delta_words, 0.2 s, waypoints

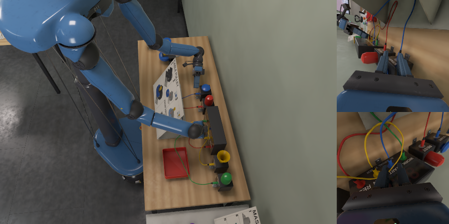R 197 1283 694, 31 80 51, -9 -51 86, 26. L 181 1287 1011, -7 54 -84, -6 84 54, 26. Base. Camera 1379, 0 85 53, 100 0 0

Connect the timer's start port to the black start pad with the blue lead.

R left 12 up 48 near 9 tipaway 1 tipleft 1 open 40 L left 13 up 50 away 3 cw 2 tipleft 3 open 40 B500500500
